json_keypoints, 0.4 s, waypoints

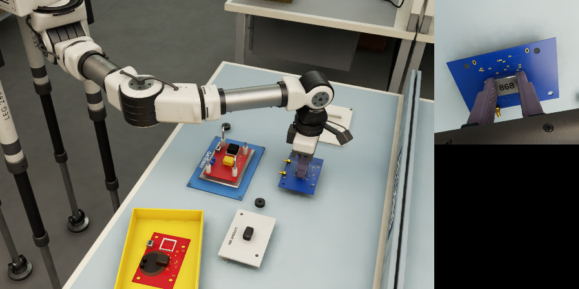R 867 148 40, 0 0 -100, 28 -96 0, 27. Base. Camera 1214 -689 837, -45 63 -63, 81 59 1
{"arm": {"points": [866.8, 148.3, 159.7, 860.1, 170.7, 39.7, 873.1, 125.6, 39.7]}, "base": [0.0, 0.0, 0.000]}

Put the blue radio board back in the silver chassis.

{"arm": {"points": [736.5, 98.1, 228.7, 730.3, 117.3, 108.7, 741.5, 78.5, 108.7]}, "base": [-0.2, -0.1, 0.000]}
